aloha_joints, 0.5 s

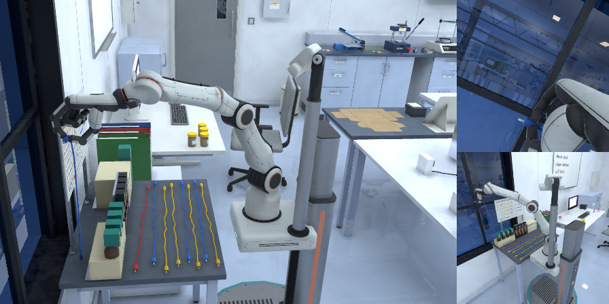R joints -35 23 50 -52 56 36, 764 374 586, 51 18 -84, 86 -9 50, 0, tips 25 53 154, 26 79 156, 9 64 89, -14 62 79, -31 59 72. Torso joints 480. Base. Camera 469 1670 1109, -14 -91 -40, -99 13 4
[-0.605, 0.406, 0.866, -0.905, 0.981, 0.627, 0.00, 0.025, 0.053, 0.154, 0.026, 0.079, 0.156, 0.009, 0.064, 0.089, -0.014, 0.062, 0.079, -0.031, 0.059, 0.072, 0.480, 0.000, 0.000, 0.000]

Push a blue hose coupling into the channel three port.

[-0.658, 0.422, 0.719, -1.093, 1.023, 0.684, 0.00, 0.028, 0.074, 0.142, 0.030, 0.059, 0.143, 0.009, 0.064, 0.088, -0.014, 0.062, 0.079, -0.031, 0.059, 0.072, 0.480, 0.000, 0.000, 0.000]
